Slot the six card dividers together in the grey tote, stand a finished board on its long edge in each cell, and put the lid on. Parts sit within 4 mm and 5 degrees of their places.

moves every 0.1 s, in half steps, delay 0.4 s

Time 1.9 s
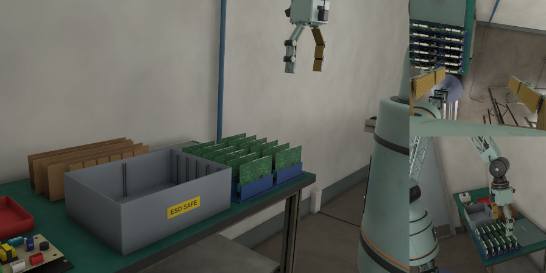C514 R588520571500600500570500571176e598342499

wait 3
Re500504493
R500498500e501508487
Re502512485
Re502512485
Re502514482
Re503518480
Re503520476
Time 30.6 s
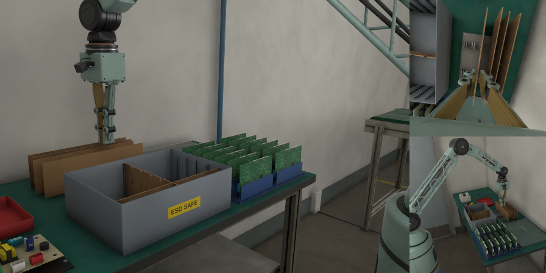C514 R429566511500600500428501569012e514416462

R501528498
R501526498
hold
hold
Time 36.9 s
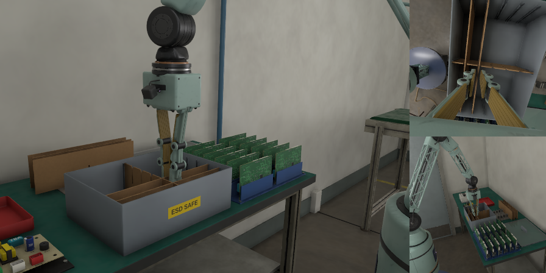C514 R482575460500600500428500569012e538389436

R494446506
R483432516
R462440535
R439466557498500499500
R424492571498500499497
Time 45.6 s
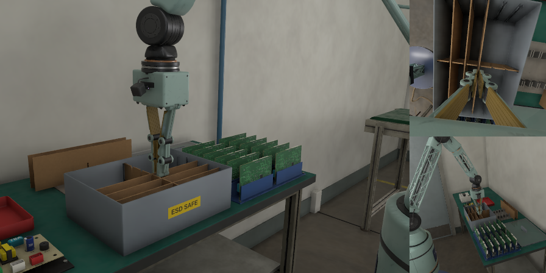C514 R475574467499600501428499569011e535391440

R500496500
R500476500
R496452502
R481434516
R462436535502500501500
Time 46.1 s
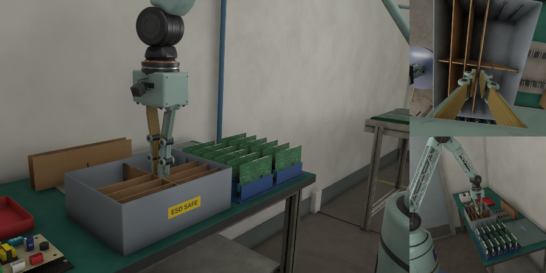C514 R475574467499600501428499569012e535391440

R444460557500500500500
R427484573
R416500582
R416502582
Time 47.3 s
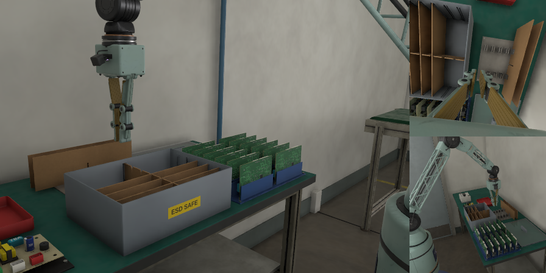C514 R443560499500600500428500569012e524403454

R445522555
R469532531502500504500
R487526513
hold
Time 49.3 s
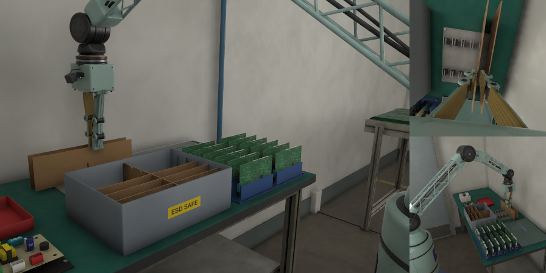C514 R418574523499600500428499570012e505430470

hold
hold
hold
hold
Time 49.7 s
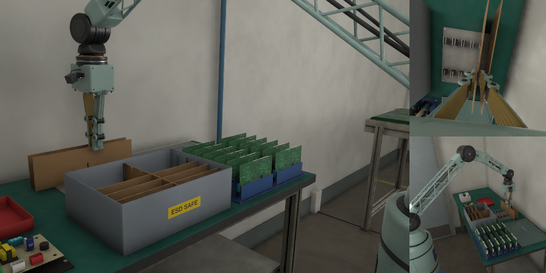C514 R418574523499600500428499570007e505430470

hold
R500478500
R500452500
R500420500
R503406499
R511398490
R519400481
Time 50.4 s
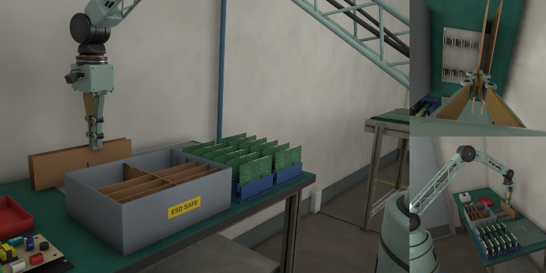C514 R418573523499600500428499570001e506429470

R537416462
R554436446498500499500
R567464433
R576482427497500498500
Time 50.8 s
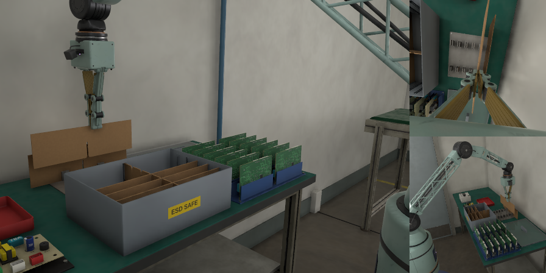C514 R418555522499600501428499570001e511421466

R578496423497500498500
R578500423496500500500
R578502423
R577502425495500497500
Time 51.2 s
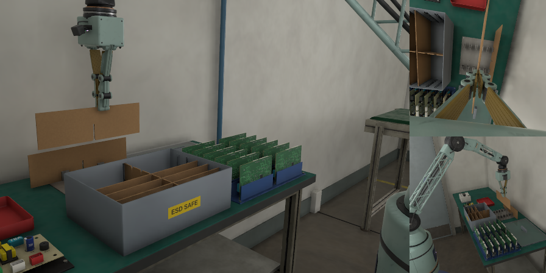C514 R429541513497600501428497570001e523406457

R577500425495500497500
R577500425
R577502425494498499500
R571504431
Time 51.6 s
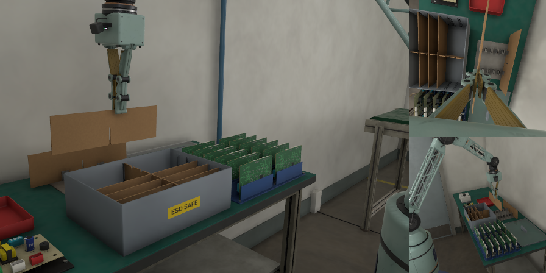C514 R445541497496600501428496570001e536393448

R552516450
R529524471
R509522489
hold
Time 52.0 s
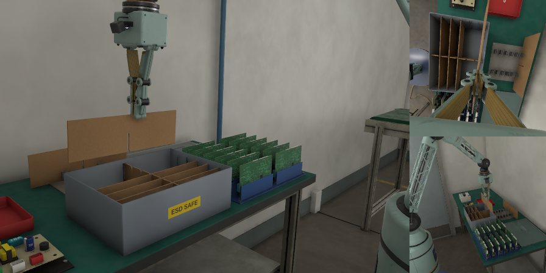C514 R460541482495600499428497569001e547384439

hold
hold
R502508501
R503516502
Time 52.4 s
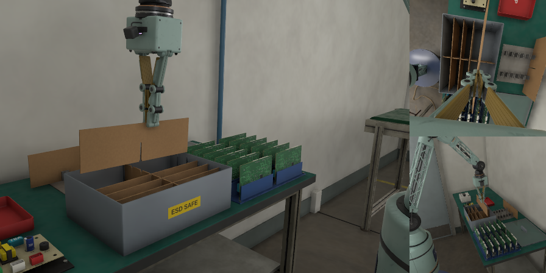C514 R468544474496600498428499569001e551382436

R504518505
R506516506
R504520505
R502526501
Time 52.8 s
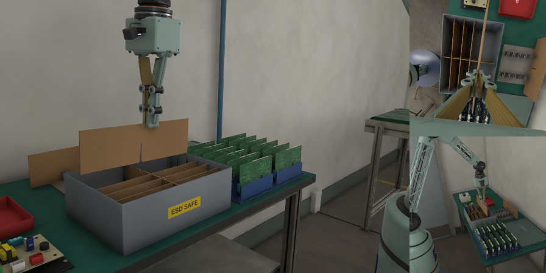C514 R468545474497600497428499569001e550382436

R497536498504500498500
R493544496506500494500
R493558496506500494500
R495570497503500499500
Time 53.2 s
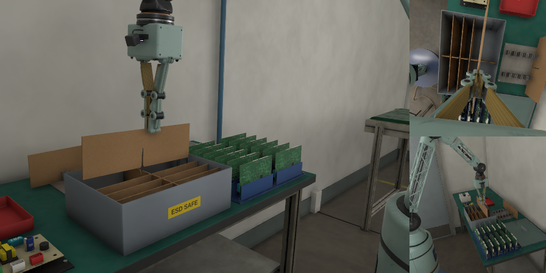C514 R469549475496600497428499569001e548384438

R498572499
R500568500
R500554500
R500538500
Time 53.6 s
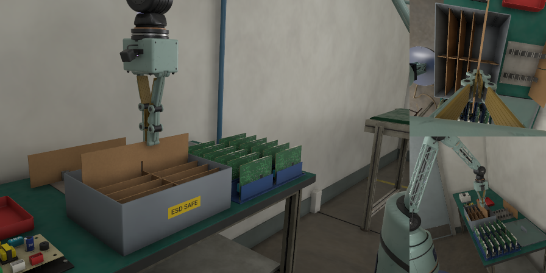C514 R468558475500600500428500569001e541388439

R500518500
hold
hold
hold
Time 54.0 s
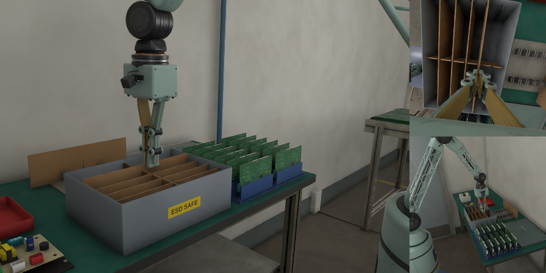C514 R468572475499600500428499569002e533394443

R500500500500500500510
R500500500500500500506
hold
hold
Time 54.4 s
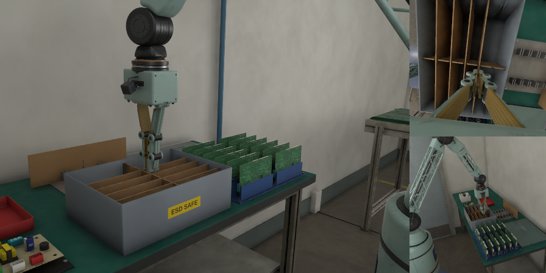C514 R468574474499600500428499569001e531395444

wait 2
R500488500
R500466500
R491444506
R476432523
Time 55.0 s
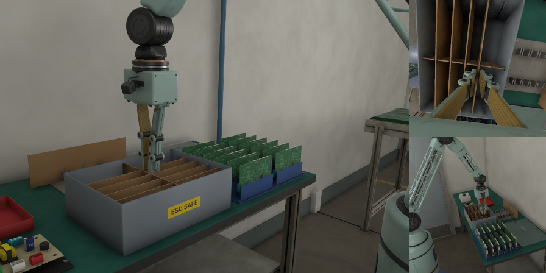C514 R468574474499600500428499569012e531395444

R454444544500500500500
R437470565
R422494577
R418502581
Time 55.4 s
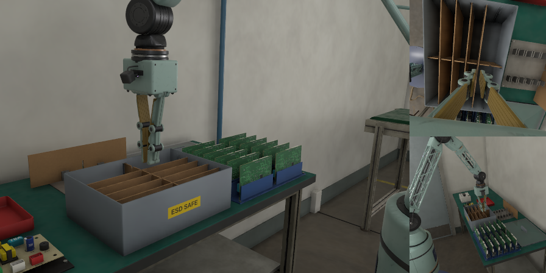C514 R467566475499600501428499569012e535392442

R418502581
R419502582
R419502582
R418502581
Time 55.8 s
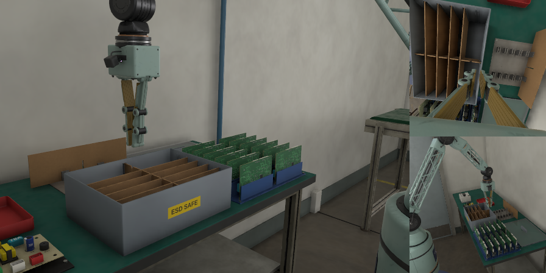C514 R453560488500600500428500569012e532395446

R416502582
R416502582
R419502582
R420504580503502502500
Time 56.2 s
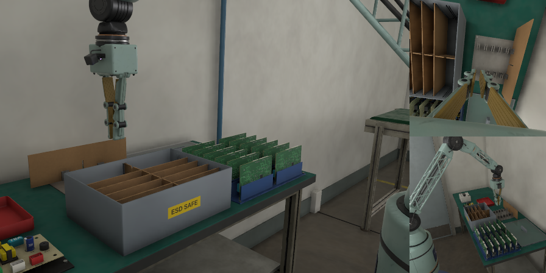C514 R437560505500600499428501569012e522406456

R434514565
R456530541
R480532521
R493518507
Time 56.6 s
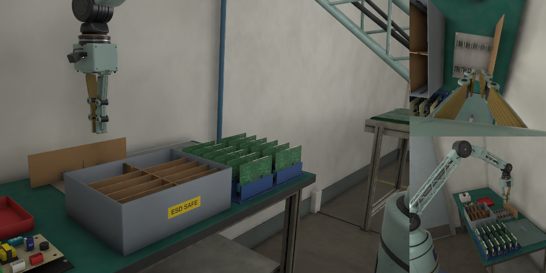C514 R420560521501600499428501569012e511421466

hold
hold
hold
R500514500
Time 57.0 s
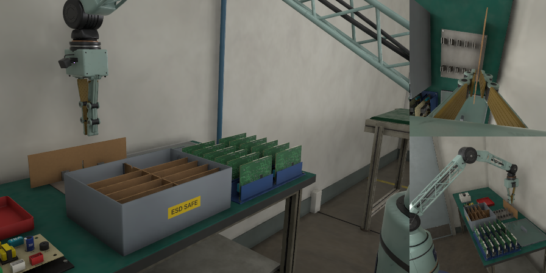C514 R412564529501600499429501570012e504433472

R498526499
R497538501
R497536501
R500532500
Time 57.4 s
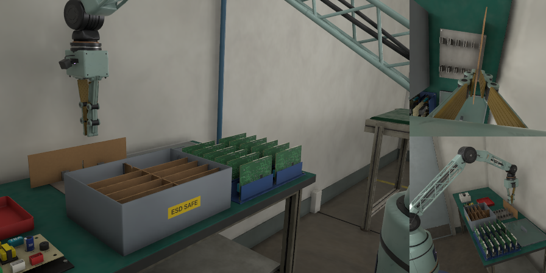C514 R412564529500600500429500570012e504432472

R500524500
R500512500501498503500
hold
hold
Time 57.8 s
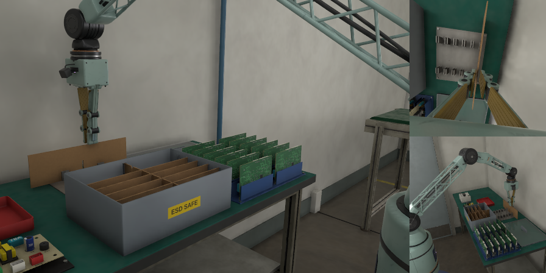C514 R412572529500600500429500570012e503435473

R500500500500500500488
hold
hold
hold
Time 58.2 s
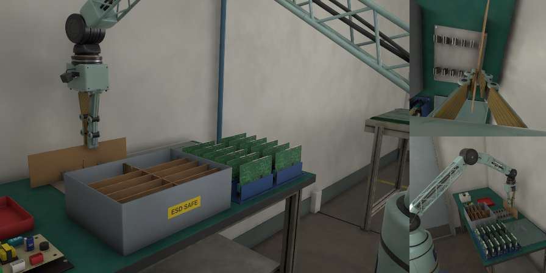C514 R412574529499600501428499569012e502436473

hold
hold
R500476500
R500446500
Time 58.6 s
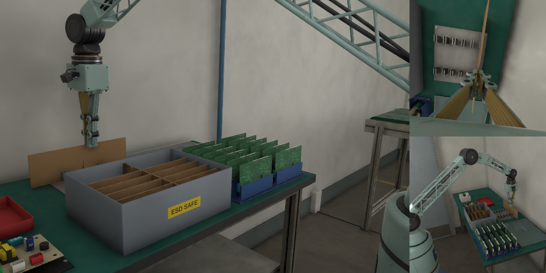C514 R412574529499600500428499569001e502436473

R501410498
R503396495
R514390485
R529396471
R552422450
R570446432498500499500
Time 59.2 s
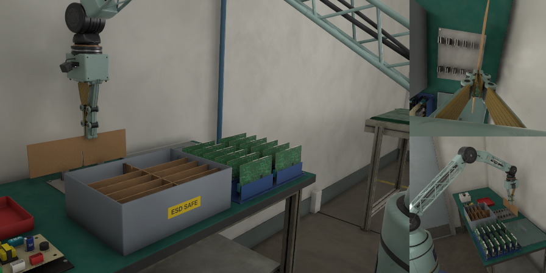C514 R412564529498600501428498569001e505431471

R579476422496500500500
R582492419
R584502418
R585500416495500497500
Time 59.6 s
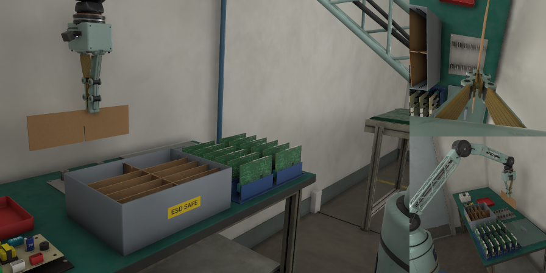C514 R418544523498600501428498569001e514417465

R585500416
R584502418494500499500
R582502419
R579504424
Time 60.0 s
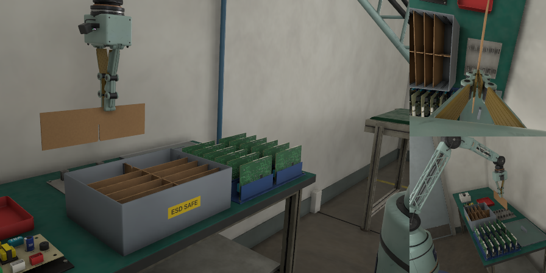C514 R435541507496600500428497569001e528401454

R559514442
R535526465497498498500
R514522485
R505510496497500498500
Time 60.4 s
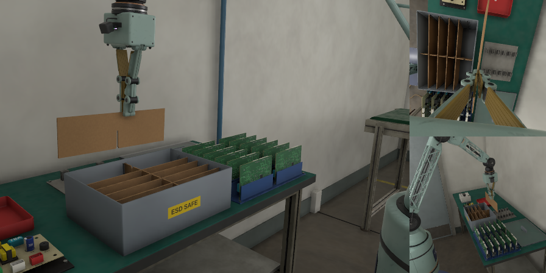C514 R452541490495600499428497570001e541389444

hold
hold
R501500503
R502498504
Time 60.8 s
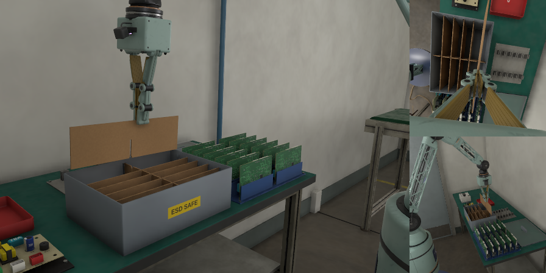C514 R461544481495600498428498569001e546385440

R502506504498500499500
R502516501
R502522504
R504518505
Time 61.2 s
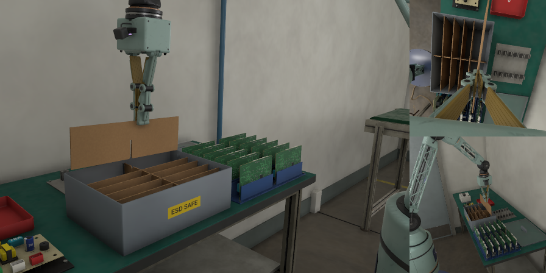C514 R461544481496600497428499569001e545386440

R504518505
R502524501503500499500
R497534498505500496500
R494546494506500494500
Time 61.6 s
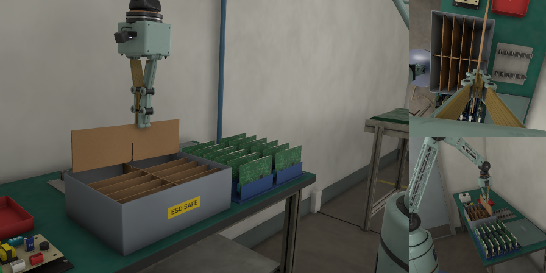C514 R461547482497600496428500569001e544387442

R493562496505500496500
R497570498503500499500
R498572499
R498568499
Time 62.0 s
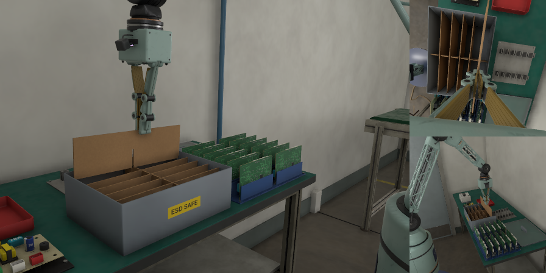C514 R462552482498600498428500569001e541389443

R500552500
R500538500
R500518500
hold
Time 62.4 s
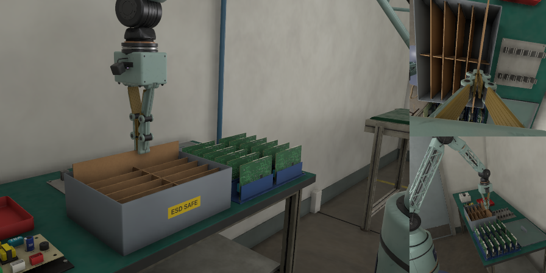C514 R461566482500600500428500569001e532395445

hold
R499500502500500500510
R499500502500500500506
hold
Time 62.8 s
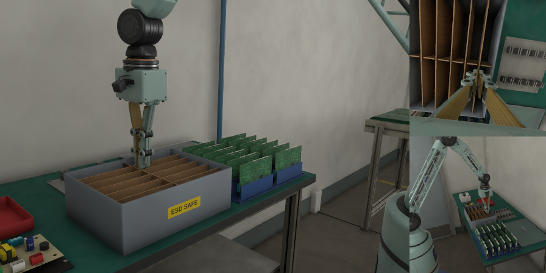C514 R461574482499600500428499569002e528398447

hold
R501492498
R501476498
R500456500502500501500
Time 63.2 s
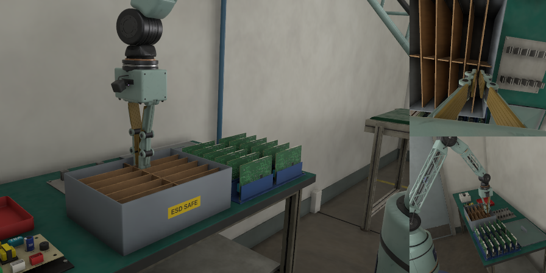C514 R460574482500600500428500569015e528399448

R499440502
R498440499
R498452499
R498472499
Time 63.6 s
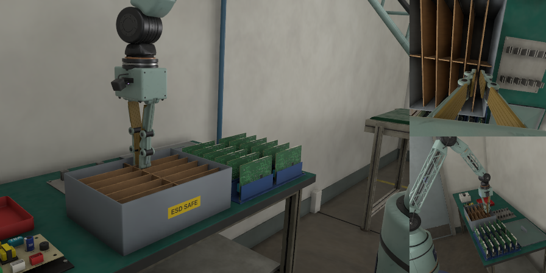C514 R461572482500600500428500569012e529398447

hold
hold
hold
hold
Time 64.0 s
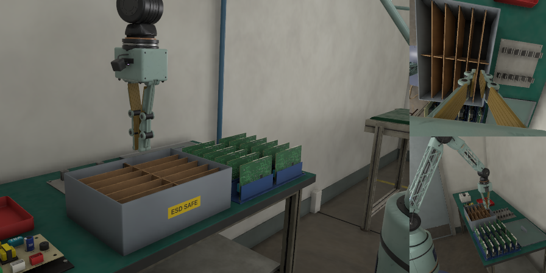C514 R460561482499600501428499569012e535392444

B499500500
B494500500
B486500500
B477500500
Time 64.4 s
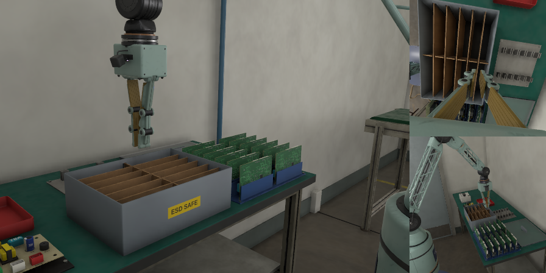C514 R460559482499600501428499569012e536392443

B469499500
B462499500
B456500500
B450500500
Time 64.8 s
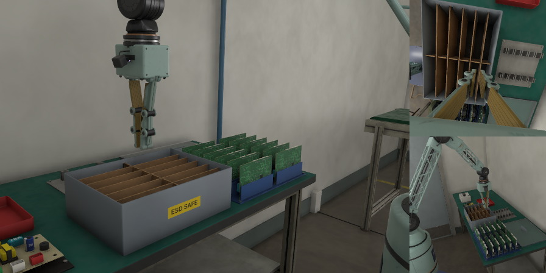C514 R463559479500600500428500569012e537392442

B445500500
B441500500
R500500500 B437499500
B433499500
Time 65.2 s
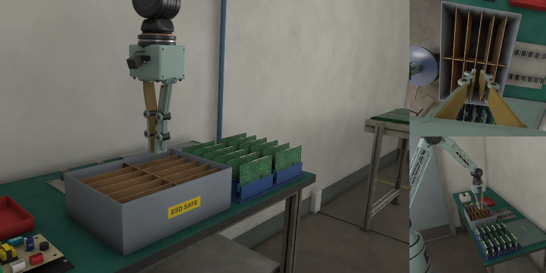C514 R474560468500600500428500569012e548392432

B430500500
B429500500
B429499500
B429499500
